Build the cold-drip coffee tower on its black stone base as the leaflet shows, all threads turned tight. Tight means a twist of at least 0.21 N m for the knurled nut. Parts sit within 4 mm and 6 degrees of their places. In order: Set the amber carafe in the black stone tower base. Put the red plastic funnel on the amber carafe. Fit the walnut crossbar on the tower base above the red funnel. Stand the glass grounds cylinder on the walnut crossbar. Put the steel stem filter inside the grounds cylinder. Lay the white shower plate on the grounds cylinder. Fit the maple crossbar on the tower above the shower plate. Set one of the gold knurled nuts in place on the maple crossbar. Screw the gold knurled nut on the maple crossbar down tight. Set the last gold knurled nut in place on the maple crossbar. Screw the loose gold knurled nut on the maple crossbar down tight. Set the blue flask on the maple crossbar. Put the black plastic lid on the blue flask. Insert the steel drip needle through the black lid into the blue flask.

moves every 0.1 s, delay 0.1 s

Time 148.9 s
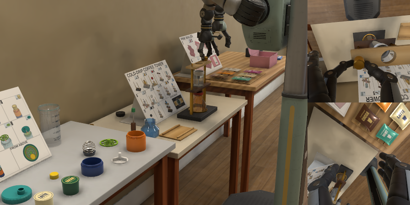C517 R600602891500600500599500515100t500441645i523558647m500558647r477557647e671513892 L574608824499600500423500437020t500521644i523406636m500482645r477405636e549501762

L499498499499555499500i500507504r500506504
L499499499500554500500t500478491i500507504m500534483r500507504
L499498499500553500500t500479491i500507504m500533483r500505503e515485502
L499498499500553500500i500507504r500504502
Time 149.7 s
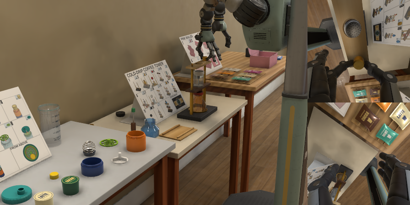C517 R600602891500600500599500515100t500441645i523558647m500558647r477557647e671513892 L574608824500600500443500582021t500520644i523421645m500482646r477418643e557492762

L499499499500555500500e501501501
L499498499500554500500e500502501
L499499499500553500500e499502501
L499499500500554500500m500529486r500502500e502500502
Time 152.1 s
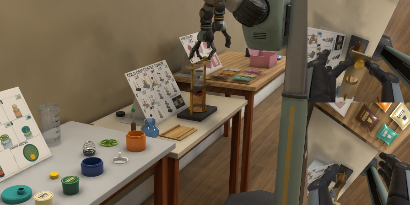C517 R600602891500600500599500515100t500441645i523558647m500558647r477557647e671513892 L574608824500600500600500493028t500525644i523423646m500479646r477422645e556493762

L500500498501445501500i500493496m500498500r500493496
L500499498501445501500t500500501i500486492m500498500r500486492
L502499498501445500500i500481488m500498500r500483490
L501500498501445500500i500484490r500487491
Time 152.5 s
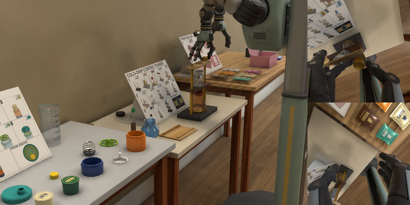C517 R600602891500600500599500515100t500441645i523558647m500558647r477557647e671513892 L574608824500600500572500570031t500526645i523411639m500477646r477411639e549500761

L501500499500446500500i500488491m500499500r500488491
L501499499500445500500i500493494r500491493
L501499498501445501500i500496496r500494496
L500499498501445501500r500497497
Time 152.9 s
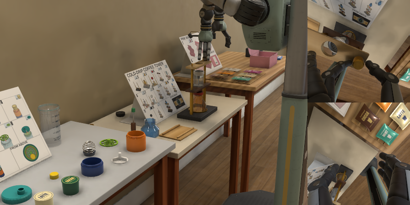C517 R600602891500600500599500515100t500441645i523558647m500558647r477557647e671513892 L574608824500600500497500600032t500526645i523399630m500476646r477398630e545507761

L501500498500445500500i500498499e496513502
L501500499500445500500e501504503
L501499499501446501500r500496496e501502502
L501499499501445501500r500496496e502499502
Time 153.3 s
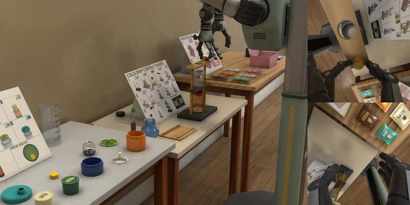C517 R600602891500600500599500515100t500441645i523558647m500558647r477557647e671513892 L574608824500600500424500565032t500526645i523397629m500476646r477401633e543510761

L501499498501445500500r500496496e501501502
L500499498501445500500r500496496e502498501
L500500498500445500500r500496496
L501499498500446500500r500496496e502500502
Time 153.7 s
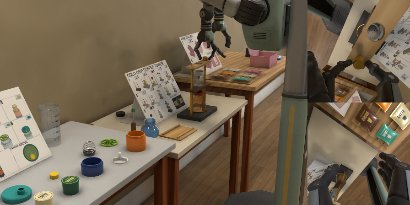C517 R600602891500600500599500515100t500441645i523558647m500558647r477557647e671513892 L574608824500600500401500486032t500526645i523397629m500476646r477401633e543511761

L501499499501445500500
L500499499501445501500e502499502
L500500498501445501500e502500502
L501499498501445500500r500496496e502498501
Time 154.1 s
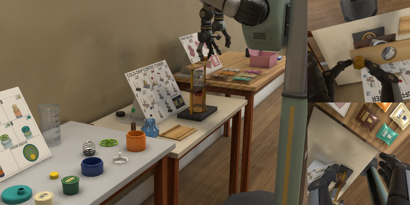C517 R600602891500600500599500515100t500441645i523558647m500558647r477557647e671513892 L574608824500600500444500417032t500526645i523397629m500476646r477402633e544510761

L501499498501445500500
L500499499501446500500e501500501
L500500499501449500500e501500501
L501499498500469500500r500496496
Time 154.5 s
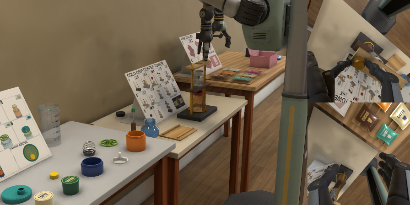C517 R600602891500600500599500515100t500441645i523558647m500558647r477557647e671513892 L574608824500600500521500402032t500526645i523397629m500476646r477402633e544510761

L501499498500489500500
hold
L500499498500500500500
Lt500497499m500501500
L501499499500502500500t500494499m500504500
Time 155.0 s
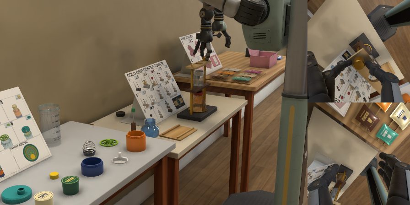C517 R600602891500600500599500515100t500441645i523558647m500558647r477557647e671513892 L574608824500600500531500405032t500525645i523397629m500476646r477402633e543511761

L501499499500505500500
L500499498500507500500t500499500m500504500
L500499498500513500500t500498499m500503499
L500499499500530500500t500489496i500502502m500516494r500498498
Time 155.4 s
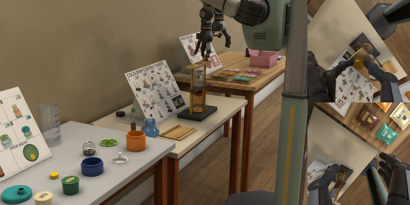C517 R600602891500600500599500515100t500441645i523558647m500558647r477557647e671513892 L574608824500600500519500402026t500523645i523397629m500479646r477402633e544510761

L501500499500546500500t500480492i500505504m500529487r500501500e508487502
L500499499500552500500t500475489i500508506m500533483r500503503
L500499498499553500500i500507506r500504503
L500499498499554500500t500475489i500506505m500532483r500504503e511485502
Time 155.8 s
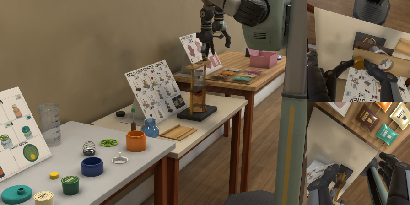C517 R600602891500600500599500515100t500441645i523558647m500558647r477557647e671513892 L574609824500600500446500416020t500520644i523404635m500482645r477406637e547504762

L500499499499554500500i500507505
L500499499499554499500t500476490r500504503e512485502
L500498499500554499500t500477490m500532484
L499499499500555500500i500505503r500502501
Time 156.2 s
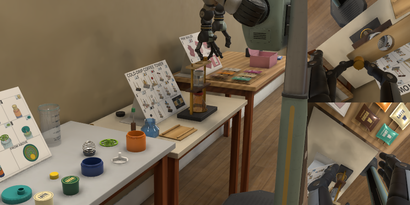C517 R600602891500600500599500515100t500441645i523558647m500558647r477557647e671513892 L574609824500600500402500483020t500520644i523411640m500482645r477411640e552497762

L499499499499554500500t500478490i500505503m500532484e516486503
L499498499499555500500t500479491i500505503m500531485
L500499499500554500500m500530485e508493502
L500499499500554500500t500480492i500503501m500530486e500500501
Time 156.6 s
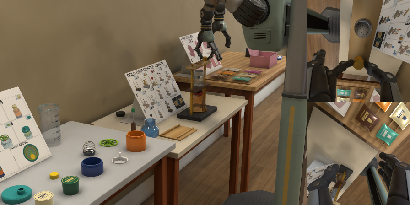C517 R600602891500600500599500515100t500441645i523558647m500558647r477557647e671513892 L574609824500600500421500561021t500520644i523416643m500481646r477415643e557492763

L499499499499554500500t500481492m500529486e500501501
L499499499499554500500i500502501e501501502
L500499499500554500500i500503501m500528487e503499501
L500499499500554500500i500504502e502500501
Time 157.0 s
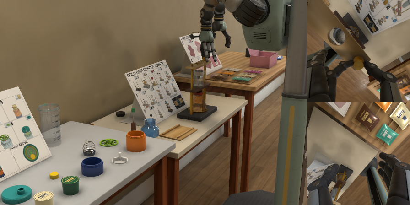C517 R600602891500600500599500515100t500441645i523558647m500558647r477557647e671513892 L574609824500600500491500600021t500520644i523419644m500481646r477416643e557492763

L499499499499555500500t500482493i500503501e499503501
L499499499499554500500i500502501e500501502
L499499499500555500500m500527488e501500501
L499499499500554500500e500501501
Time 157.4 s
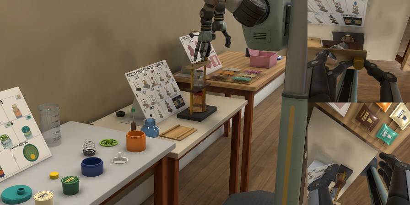C517 R600602891500600500599500515100t500441645i523558647m500558647r477557647e671513892 L574609824500600500568500574021t500520644i523422645m500481646r477416643e557492763

L499499499499554500500e500501501
L499499499499554500500e500502501
L499499499499555499500e500502501
L499499499499554499500e502499501
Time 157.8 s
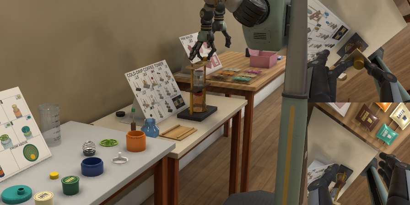C517 R600602891500600500599500515100t500441645i523558647m500558647r477557647e671513892 L574609824500600500600500500021t500520644i523422645m500482646r477416643e557492763

L499499499500550500500
L500499499500531500500t500482493m500525489
L499499499500511500500
Lt500483493m500524489
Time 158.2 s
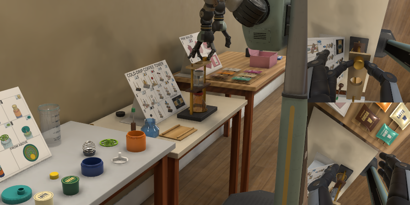C517 R600602891500600500599500515100t500441645i523558647m500558647r477557647e671513892 L574609824500600500588500453021t500520644i523422645m500482646r477416643e559490763

hold
L500499499500500500500
hold
hold
hold
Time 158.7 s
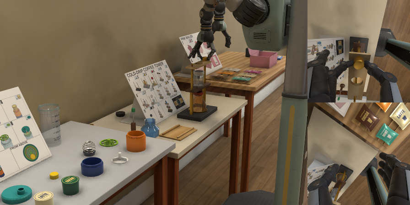C517 R600602891500600500599500515100t500441645i523558647m500558647r477557647e671513892 L574609824500600500588500452021t500521644i523422645m500482646r477416643e559490763

L500499499501498500500t500485495m500520492
L500499499501497501500t500494498m500509497r500498499
L500499499500497501500t500501500m500500501r500499500
L500499499500496500500m500499500
L500499499500496500500
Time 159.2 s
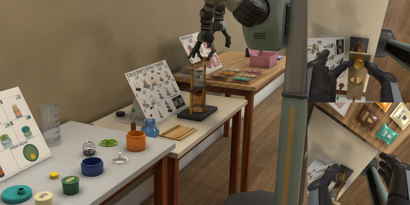C517 R600602891500600500599500515100t500441645i523558647m500558647r477557647e671513892 L574609824500600500589500455024t500522645i523422645m500481646r477415643e559490763

L500500499500493500500t500500499m500499499r500501500
L500500499501475500500t500502500i500495498m500497500r500497498
L500499499501456500500t500503500r500498499
L500499498501449501500r500496498
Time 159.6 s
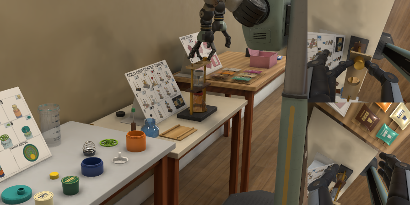C517 R600602891500600500599500515100t500441645i523558647m500558647r477557647e671513892 L574609824500600500598500482028t500524645i523420644m500479646r477415642e556493762

L501500498501448501500i500499499
L501499498501447500500i500490494m500498500r500492495
L502499498501447500500i500485490
L501500499501446501500i500484489r500489491
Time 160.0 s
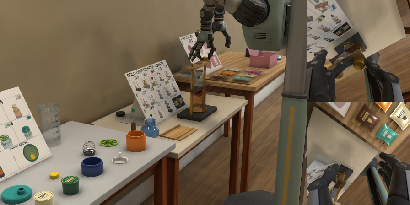C517 R600602891500600500599500515100t500441645i523558647m500558647r477557647e671513892 L574608824500600500581500559031t500526645i523414641m500477646r477410639e550500762

L501500499501447501500i500488491r500492493
L501499499501447500500r500493494
L501499498501447500500i500496496r500493495e493514501
L500499498501448500500i500498498
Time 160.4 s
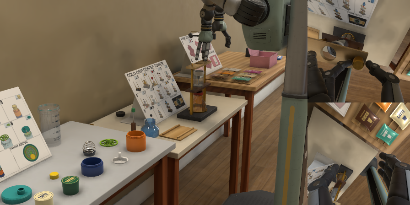C517 R600602891500600500599500515100t500441645i523558647m500558647r477557647e671513892 L574609824500600501513500599032t500526645i523399631m500476646r477405635e546506761

L501499498501448500500r500494494
L501500499501446501500e497511502
L500500499500446501500e502502503
L501499499501447500500e501501502
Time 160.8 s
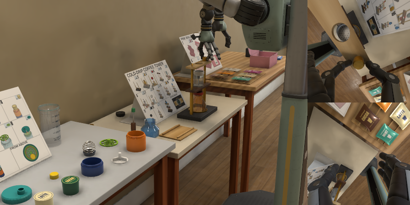C517 R600602891500600500599500515100t500441645i523558647m500558647r477557647e671513892 L574609824499600501437499578032t500526645i523398629m500476646r477398630e544510762

L501499498501447500500r500499500e501499501
L501499498501447500500e501500501
L500499498501447500500e502499502
L500499498501447500500e501500501
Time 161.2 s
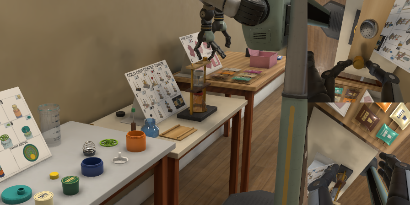C517 R600602891500600500599500515100t500441645i523558647m500558647r477557647e671513892 L574608824500600500400500508032t500526645i523398629m500476646r477396628e544510761

L500499498501447501500e502500502
L501500498501448500500
L501499499501447500500e500502501
L500499499501447500500e502500502
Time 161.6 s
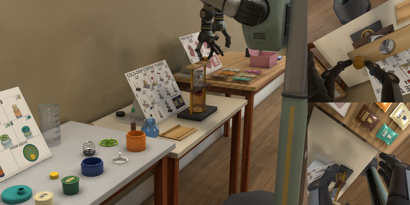C517 R600602891500600500599500515100t500441645i523558647m500558647r477557647e671513892 L574609824500600501425500434032t500526645i523398629m500476646r477397629e543510761

L500499499501450501500e503497502
L501500498501469500500e503496501
L501499498
hold
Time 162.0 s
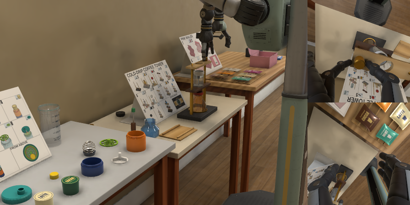C517 R600602891500600500599500515100t500441645i523558647m500558647r477557647e671513892 L574609824500600501474500403032t500526645i523398629m500476646r477397629e544509761

L500499498500500500500
hold
Lt500498500m500501500
L501499499500502500500t500495500m500504500
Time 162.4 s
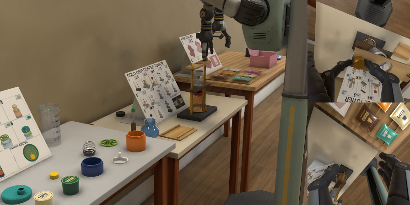C517 R600602891500600500599500515100t500441645i523558647m500558647r477557647e671513892 L574609824500600500474500403032t500526645i523398629m500476646r477397629e544509761

L501499499500505500500
L500499498500508500500t500495500m500504500
L500499498500513500500t500501500m500504500
L500499499500529500500t500499500m500500501
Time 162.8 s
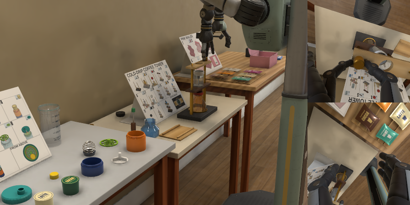C517 R600602891500600500599500515100t500441645i523558647m500558647r477557647e671513892 L574608824500600500462500407025t500522645i523398629m500479647r477397629e545508761

L501500499499545499500t500491497i500502502m500514495r500502501e508488502
L500500499499552499500t500480492i500505504m500526488r500505504
L500499499499553500500t500474488i500506505m500535480r500506505
L500498498499553500500i500506505m500534482r500506505e512485502
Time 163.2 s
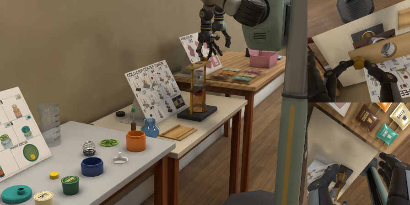C517 R600602891500600500599500515100t500441645i523558647m500558647r477557647e671513892 L574609824500600500410500457021t500521644i523402632m500482646r477401632e548503762

L500498498499554499500i500506505m500535481r500506505
L500498498500553499500i500507505r500506505
L500498498500554500500i500507505r500507505e513485502
L500498498500554500500i500507504r500507504
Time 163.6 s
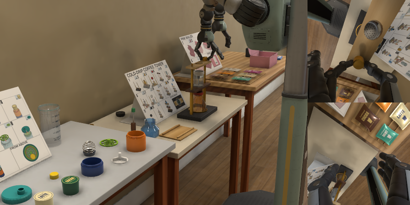C517 R600602891500600500599500515100t500441645i523558647m500558647r477557647e671513892 L574609824500600500407500537021t500520644i523409638m500481646r477408638e553496762

L499498498499553500500i500507504r500504503
L499498498499553500500t500476490i500507504r500504502e509493502
L499498498500553500500i500507504r500505503e503499501
L498498499500553499500i500506503r500502501e502499501
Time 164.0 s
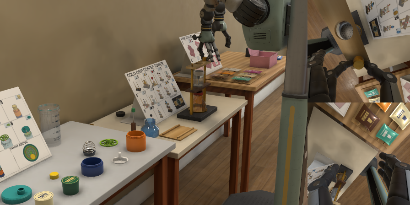C517 R600602891500600500599500515100t500441645i523558647m500558647r477557647e671513892 L575609824500600500464500593021t500520644i523417643m500481646r477414642e557493763

L498498499499553500500t500477490r500503501e500501501
L498498499500554500500
L498498499500551500500i500502501r500503501e501500501
L498498499500537500500r500504502
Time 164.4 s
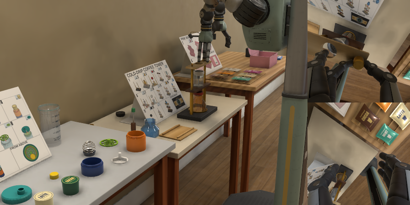C517 R600602891500600500599500515100t500441645i523558647m500558647r477557647e671513892 L575609824500600500542500591021t500520644i523421645m500481646r477418643e557492763

L498498500500521500500r500505502
L498498500500514500500e499503501
L499498500500513500500e495506500
L498498500500513500500
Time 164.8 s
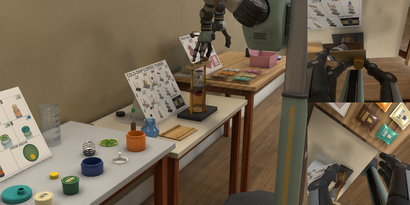C517 R600602891500600500599500515100t500441645i523558647m500558647r477557647e671513892 L575609824501600499565500576021t500520644i523422645m500481646r477423645e557493763

L498498500501513501500
L499498500501513501500
L499498500500513500500
L498498500500513500500e498503501
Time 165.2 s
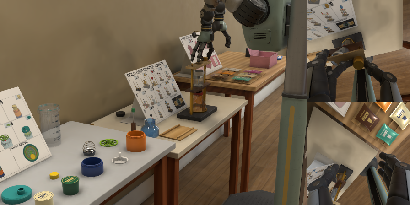C517 R600602891500600500599500515100t500441645i523558647m500558647r477557647e671513892 L575609824500600499580500561021t500520644i523422645m500481646r477423645e558492763

L498498500500513500500e494506501
L498498500500513500500
L498498501501513501500
L499498501501513501500
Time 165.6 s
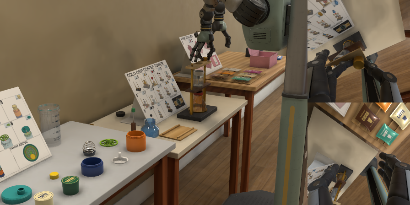C517 R600602891500600500599500515100t500441645i523558647m500558647r477557647e671513892 L574609824500600499590500543021t500520644i523422645m500481646r477423645e557492763

L499498500500514500500
L499498501500514500500e498503501
L499498501501513500500e494507500
L499498501501510500500
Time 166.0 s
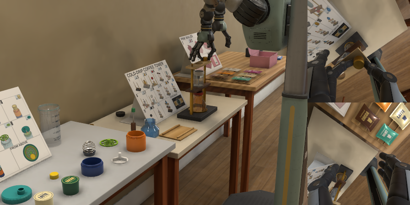C517 R600602891500600500599500515100t500441645i523558647m500558647r477557647e671513892 L574609824500600499597500524021t500520644i523422645m500481646r477423645e556493763

L499498501501506500500
L499498500500504501500
L499498500500504501500
L499498500500504500500
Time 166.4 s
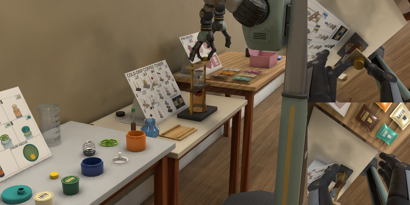C517 R600602891500600500599500515100t500441645i523558647m500558647r477557647e671513892 L574609824500600499599500515020t500520644i523422645m500482646r477423645e557493763

L499498499501505500500
L499498499501508500500
L500499499500511500500
L500499499500510500500
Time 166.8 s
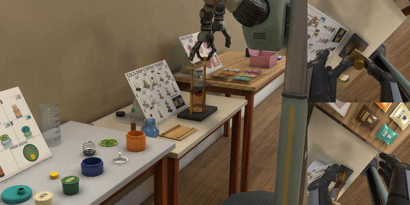C517 R600602891500600500599500515100t500441645i523558647m500558647r477557647e671513892 L574609824500600499600500503020t500520644i523422645m500482646r477423645e558492763

L500498499500506500500e498503501
L500498499500505500500
L500499499500505500500e497504500
L500499498501505500500e496504500
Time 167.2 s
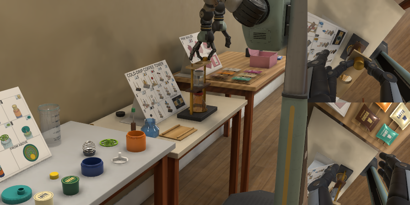C517 R600602891500600500599500515100t500441645i523558647m500558647r477557647e671513892 L574609824500600499600500495020t500520644i523422645m500482646r477423645e557493763

L500498498501505500500
L500499498500505500500
L500499498500505500500
L500499498500505500500
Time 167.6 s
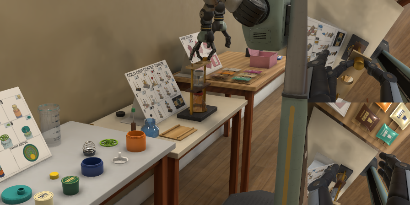C517 R600602891500600500599500515100t500441645i523558647m500558647r477557647e671513892 L574609824500600500599500489020t500520644i523422645m500482646r477423645e556493763

L500499498500499500500
hold
L500499498500499500500
hold
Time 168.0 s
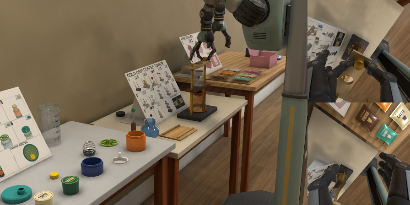C517 R600602891500600500599500515100t500441645i523558647m500558647r477557647e671513892 L574609824500600500600500491020t500520644i523422645m500482646r477423645e556493763

hold
L500500498t500488496m500519493
Lt500501500m500501500
Lm500499500
L501499499
L501499499t500500499m500499500
L501498499
L500496498t500504500i500498499m500496500r500498499
